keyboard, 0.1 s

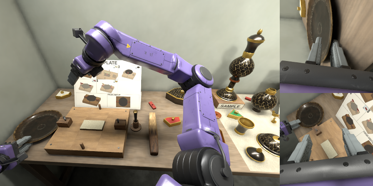R -227 238 422, -63 71 33, 46 0 89, 70. L -530 539 332, -9 43 90, 4 90 -42, 23. Base. Head -52 37. Camera 564, 0 60 80, 100 0 0

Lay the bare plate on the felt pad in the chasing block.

L> w1
